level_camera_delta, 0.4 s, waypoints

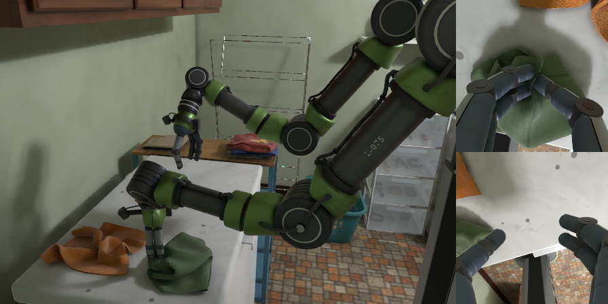R -118 444 1085, 0 100 0, 45 0 89, 60, tips 0 -39 145, 12 38 146, -12 38 147. L -171 586 822, 0 100 0, -8 0 100, 0, tips 0 10 146, 12 -5 147, -12 -6 147. Base. Camera 1496, 1 36 93, 100 -2 0

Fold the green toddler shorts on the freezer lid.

R500501500500500500500t500500500i500500500m500500499 L500456500t500477488i500518490m500517491 B500500500
